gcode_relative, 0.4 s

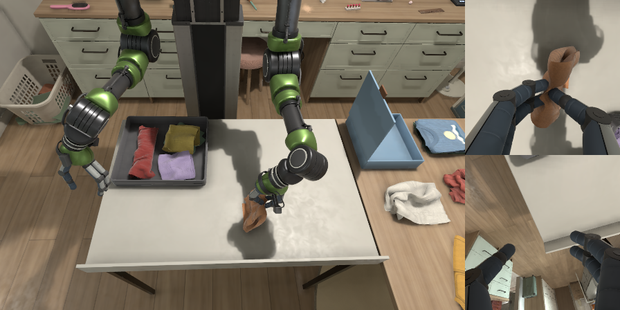R 465 -351 161, 42 0 -91, 20 98 9, 77, tips 0 -48 145, 12 46 146, -12 46 146. L 498 178 106, 0 1 -100, -1 -100 -1, 0, tips 0 17 144, 12 0 145, -12 0 145. Base. Camera 828 35 868, -55 5 -83, 4 100 3

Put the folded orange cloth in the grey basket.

T1 G91 G1 X0.0 Y0.0 Z0.0 A0.0 B0.0 C0.0 S77.6
T2 G91 G1 X-9.8 Y-12.7 Z29.4 A3.4 B-0.2 C-0.1 S0.0
